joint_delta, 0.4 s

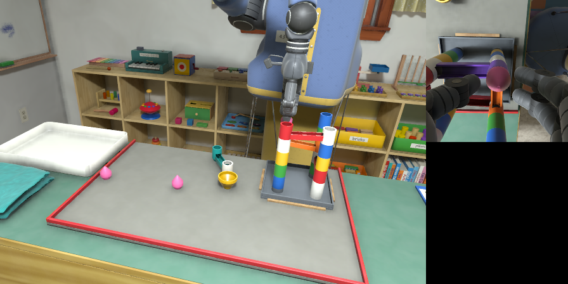R joints 121 13 -107 132 -63 17 19, 477 62 225, -1 0 -100, -99 -17 1, 41, tips 0 -32 176, 15 31 178, -15 31 178. Torso joints 632. Base. Camera 1354 229 548, -81 -38 -44, -44 90 3

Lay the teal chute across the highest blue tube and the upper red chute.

R509574483520486504594499t500500501i500500500m500500500 B500500500
